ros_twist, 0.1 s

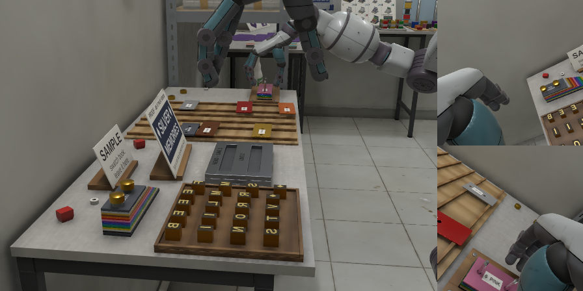R 635 -523 65, 3 2 -100, 100 5 3, 54, tips 22 21 154, 30 95 155, 6 95 155. L 580 468 291, 0 0 -100, -98 -20 0, 119, tips 22 14 152, 30 -130 154, 6 -130 154. Base. Camera 545 1114 415, 14 -93 -34, -99 -15 0

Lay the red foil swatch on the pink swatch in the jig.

right_twist: {linear: {x: 0.017, y: 0.058, z: 0.175}, angular: {x: 0.00, y: 0.00, z: 0.00}}
right_gripper: {position: 0.050}
right_thumb: {thumb_x: 0.000, thumb_y: -0.017, thumb_z: 0.010}
right_index: {index_x: 0.000, index_y: 0.006, index_z: 0.010}
right_middle: {middle_x: 0.000, middle_y: 0.000, middle_z: 0.000}
left_twist: {linear: {x: 0.000, y: 0.000, z: 0.000}, angular: {x: 0.00, y: 0.00, z: 0.00}}
left_gripper: {position: 0.119}
left_thumb: {thumb_x: 0.000, thumb_y: 0.000, thumb_z: 0.000}
left_index: {index_x: 0.000, index_y: 0.000, index_z: 0.000}
left_middle: {middle_x: 0.000, middle_y: 0.000, middle_z: 0.000}
cmd_vel: {linear: {x: 0.000, y: 0.000}, angular: {z: 0.00}}
